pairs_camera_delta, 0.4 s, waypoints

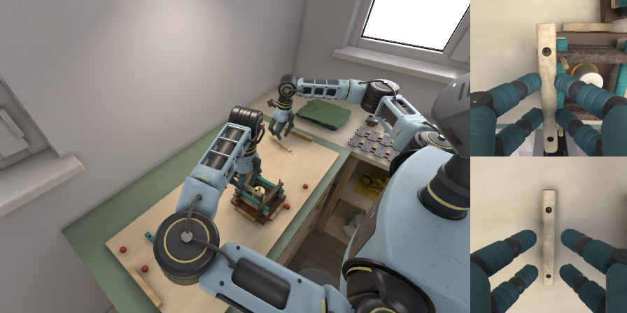R 196 -101 995, 0 73 69, 81 -41 43, 20, tips 19 -18 131, 19 18 131, -19 18 131, -19 -18 131. L 25 80 685, 0 73 69, 64 -53 56, 8, tips 19 12 131, 19 -13 131, -19 -11 131, -19 13 131. Base. Camera 681, -1 -73 -69

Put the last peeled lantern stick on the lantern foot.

R: position x=+6 y=+24 z=+11 rotation rx=-0.1 ry=+0.4 rz=+0.3 grip=-1 thumb thumb_x=+0 thumb_y=+1 thumb_z=+0 index index_x=+0 index_y=+0 index_z=+0 middle middle_x=+0 middle_y=+0 middle_z=+0 ring ring_x=+0 ring_y=+0 ring_z=+0 | L: position x=+26 y=+8 z=+5 rotation rx=-0.1 ry=+1.9 rz=+1.2 grip=-8 thumb thumb_x=+0 thumb_y=-12 thumb_z=-5 index index_x=+0 index_y=+19 index_z=-9 middle middle_x=+0 middle_y=+17 middle_z=-9 ring ring_x=+0 ring_y=-19 ring_z=-9 | base forward=+0 left=+0 turn_left=+0.0
